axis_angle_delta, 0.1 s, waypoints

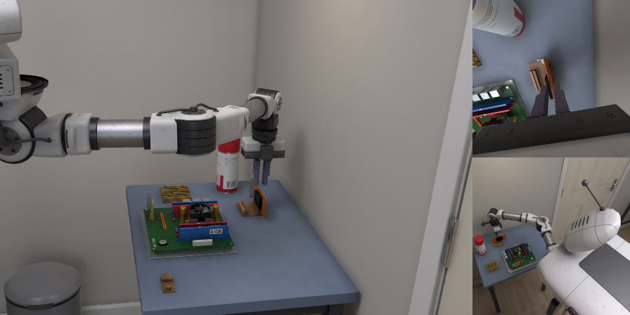R 862 52 91, 0 0 -100, 97 -24 0, 13. Base. Camera 99 -1207 725, 44 82 -36, 89 -46 6

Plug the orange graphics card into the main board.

position: -0.1 -0.1 -1.5; rotation: 0.99 -0.10 0.04 0.1
base: 0.0 0.0 0.0
